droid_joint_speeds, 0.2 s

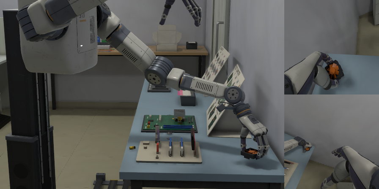R joints 112 18 -78 112 -100 102 -89, 452 17 1336, 0 0 -100, 100 0 0, 96, tips 15 -12 123, 21 106 124, 4 106 125, -13 107 122, -28 104 102. L joints 43 15 -33 45 52 -47 -33, 697 186 850, 0 0 -100, -82 57 0, 54, tips 15 -11 124, 23 -80 125, 6 -81 125, -10 -41 58, -22 -41 53. Torso joints 845. Base. Camera 749 -1410 1431, -28 93 -23, 96 29 0

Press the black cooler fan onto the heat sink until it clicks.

[0.00, 0.00, 0.00, -0.01, 0.00, 0.00, -0.01, 0.00, 0.000, 0.000, 0.000, 0.000, 0.000, 0.000, 0.000, 0.000, 0.000, 0.000, 0.000, 0.000, 0.000, 0.000, 0.000, -0.32, 0.47, 0.09, 1.02, -0.20, -0.36, 0.64, 0.59, 0.000, 0.000, 0.000, 0.000, 0.000, 0.000, 0.000, 0.000, 0.000, 0.000, -0.003, -0.006, -0.002, -0.004, -0.009, -0.001, 0.000, 0.000, 0.00]
